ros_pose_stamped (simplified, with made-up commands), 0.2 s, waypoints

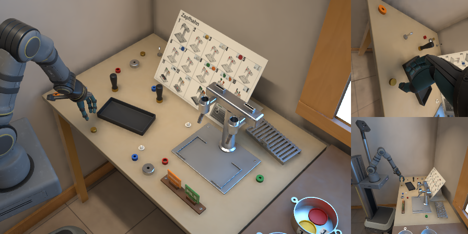R 380 189 73, 0 -30 -95, 70 68 -21, 34, tips 13 16 104, 20 63 105, 5 62 105. Base. Camera 85 -868 1198, 36 58 -73, 85 -52 1
pose: {position: {x: 0.3803, y: 0.1886, z: 0.0733}, orientation: {x: 0.373, y: 0.916, z: -0.139, w: 0.056}}
gripper: {position: 0.0339}
thumb: {thumb_x: 0.0131, thumb_y: 0.0162, thumb_z: 0.1044}
index: {index_x: 0.0196, index_y: 0.0630, index_z: 0.1050}
middle: {middle_x: 0.0052, middle_y: 0.0624, middle_z: 0.1051}
base: {forward: 0.0000, left: 0.0000, turn_left: 0.000}

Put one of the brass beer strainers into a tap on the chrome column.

pose: {position: {x: 0.3804, y: 0.1784, z: 0.0639}, orientation: {x: 0.458, y: 0.887, z: -0.052, w: 0.021}}
thumb: {thumb_x: 0.0125, thumb_y: 0.0162, thumb_z: 0.1044}
middle: {middle_x: 0.0052, middle_y: 0.0617, middle_z: 0.1053}
base: {forward: -0.0005, left: 0.0000, turn_left: 0.000}
